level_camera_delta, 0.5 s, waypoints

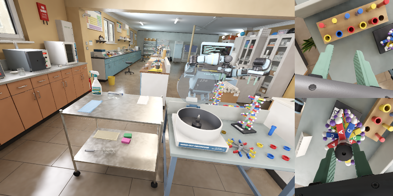R 792 289 1254, 2 100 0, 57 -1 -82, 29. L 1012 284 1135, -16 97 -19, -77 0 64, 36. Base. Camera 618, 2 40 92, 100 -6 0

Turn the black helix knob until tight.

R498500499501584500471 L500500500 B500500500
